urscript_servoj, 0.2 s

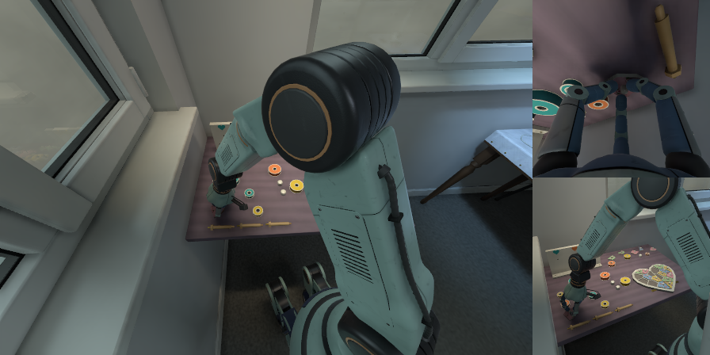R joints -24 22 114 14 21 -90, 420 238 27, 15 24 -96, -19 96 21, 17, tips 0 -15 146, 15 9 147, -15 9 147. Torso joints 150. Base. Camera 52 184 632, 57 -21 -79, -35 -94 0
servoj([-0.4119, 0.3773, 1.9883, 0.2431, 0.3685, -1.5689])
rq_move(225)
set_thumb([0.000, -0.015, 0.146])
set_index([0.015, 0.009, 0.147])
set_middle([-0.015, 0.009, 0.147])
set_torso([0.150])
set_base([0.000, 0.000, 0.0000])

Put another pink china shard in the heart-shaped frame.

servoj([-0.4118, 0.3760, 1.9879, 0.2422, 0.3706, -1.5684])
rq_move(220)
set_thumb([0.000, -0.019, 0.147])
